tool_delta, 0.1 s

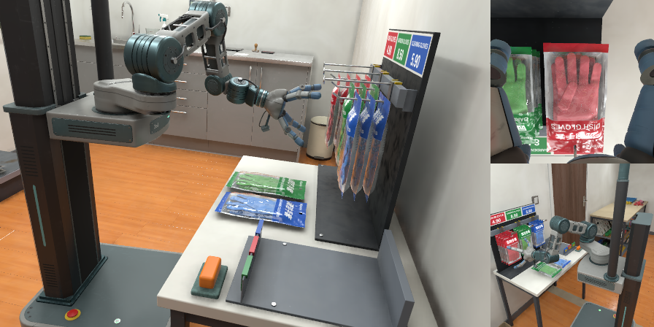R 240 280 1131, 96 20 -20, 29 -69 66, 160, tips 0 -111 146, 112 0 145, 0 111 145, -111 0 145. Base. Camera 489, 3 38 92, 100 -7 0

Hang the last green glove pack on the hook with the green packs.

R500477477514514501500t500500500i500500501m500500500r500500500 B500500500
